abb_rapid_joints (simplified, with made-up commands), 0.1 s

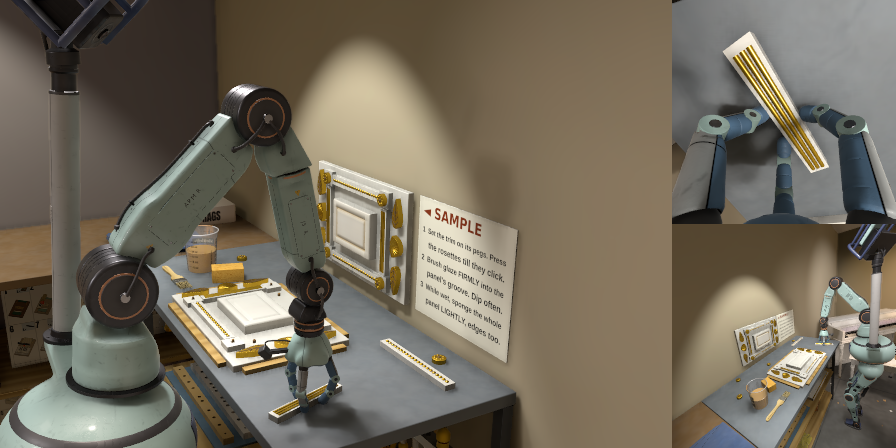R joints 1 33 132 -1 12 -47, 350 -8 16, -1 -1 -100, 67 74 -1, 40, tips 0 -27 147, 24 14 147, -25 14 147. Torso joints 316. Base. Camera -225 -1157 755, 46 84 -27, 88 -48 1
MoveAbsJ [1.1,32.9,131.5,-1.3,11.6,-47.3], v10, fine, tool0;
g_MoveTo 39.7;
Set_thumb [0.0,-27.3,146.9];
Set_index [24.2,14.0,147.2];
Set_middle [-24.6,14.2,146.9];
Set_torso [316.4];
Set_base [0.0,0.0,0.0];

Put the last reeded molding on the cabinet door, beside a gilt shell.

g_MoveTo 23.9;
Set_thumb [0.0,-23.3,144.9];
Set_index [17.1,10.0,144.2];
Set_middle [-18.6,10.2,143.9];
